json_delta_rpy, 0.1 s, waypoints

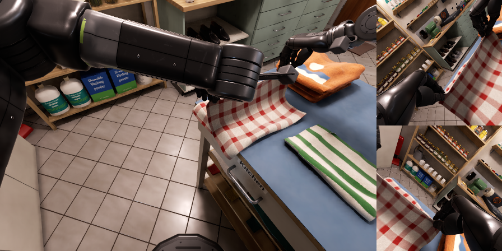R 617 -306 973, 14 12 -98, 77 61 18, 0, tips 15 39 125, 22 51 126, 3 48 126, -13 47 122, -28 49 109. L 483 -75 974, 18 2 -98, -98 -8 -18, 0, tips 15 -43 126, 21 -53 126, 4 -51 127, -13 -47 122, -28 -49 109. Base. Head 0 46. Camera 123 -4 1308, 62 0 -79, 0 -100 0

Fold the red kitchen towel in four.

{"right": {"position": {"x": 16.9, "y": 11.6, "z": -21.3}, "rotation": {"roll": -2.5, "pitch": 2.6, "yaw": -0.1}, "thumb": {"thumb_x": 1.1, "thumb_y": 15.8, "thumb_z": -5.5}, "index": {"index_x": -1.7, "index_y": -10.8, "index_z": -3.9}, "middle": {"middle_x": 0.9, "middle_y": -4.2, "middle_z": -2.1}, "little": {"little_x": 0.1, "little_y": 0.3, "little_z": 0.0}}, "left": {"position": {"x": 24.2, "y": 10.8, "z": -21.4}, "rotation": {"roll": -0.5, "pitch": 3.3, "yaw": 0.0}, "thumb": {"thumb_x": 0.8, "thumb_y": -16.6, "thumb_z": -6.0}, "index": {"index_x": -0.5, "index_y": 10.3, "index_z": -4.2}, "middle": {"middle_x": 0.3, "middle_y": 5.2, "middle_z": -2.9}, "ring": {"ring_x": 0.0, "ring_y": 0.1, "ring_z": -0.1}, "little": {"little_x": 0.1, "little_y": -0.5, "little_z": 0.0}}, "base": {"forward": 0.1, "left": 0.1, "turn_left": 0.0}, "head": {"pan": -0.2, "tilt": -0.2}}
